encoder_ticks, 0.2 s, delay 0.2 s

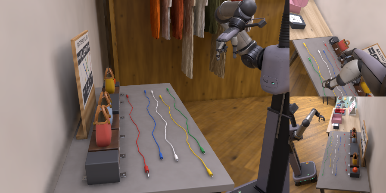R joints 147 22 73 98 107 78 -107, 445 42 363, 0 1 -100, 100 -1 0, 48, tips 13 -3 104, 12 78 104, 5 37 62, -9 34 55. Torso joints 766. Base. Camera 1125 775 562, -38 -86 -35, -91 42 -4
3720,2293,2873,3164,3269,2935,829,48,13,-3,104,12,78,104,5,37,62,-9,34,55,766,0,0,2048

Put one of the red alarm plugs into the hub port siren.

3620,2325,2772,3195,3143,2793,982,21,13,17,91,14,60,92,5,36,63,-8,34,55,766,0,0,2048
